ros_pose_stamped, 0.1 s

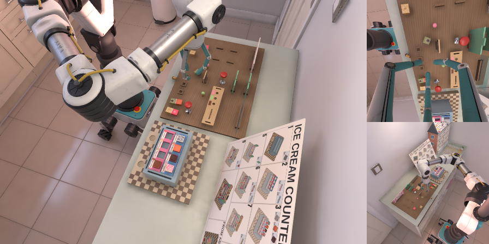R 476 -93 954, 0 -1 -100, 84 -54 1, 36, tips 0 -24 199, 21 12 200, -21 12 200. Base. Camera 695 -618 1615, -22 43 -88, 92 39 -4
pose: {position: {x: 0.4756, y: -0.0931, z: 0.9536}, orientation: {x: 0.877, y: 0.480, z: -0.001, w: 0.006}}
gripper: {position: 0.0359}
thumb: {thumb_x: 0.0000, thumb_y: -0.0242, thumb_z: 0.1993}
index: {index_x: 0.0210, index_y: 0.0124, index_z: 0.1998}
middle: {middle_x: -0.0211, middle_y: 0.0124, middle_z: 0.1999}
base: {forward: 0.0000, left: 0.0000, turn_left: 0.000}

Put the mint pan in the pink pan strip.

pose: {position: {x: 0.4705, y: -0.0359, z: 0.9265}, orientation: {x: 0.846, y: 0.533, z: 0.002, w: 0.000}}
gripper: {position: 0.0363}
thumb: {thumb_x: 0.0000, thumb_y: -0.0244, thumb_z: 0.1993}
index: {index_x: 0.0215, index_y: 0.0133, index_z: 0.1996}
middle: {middle_x: -0.0209, middle_y: 0.0125, middle_z: 0.1999}
base: {forward: 0.0000, left: -0.0002, turn_left: 0.000}
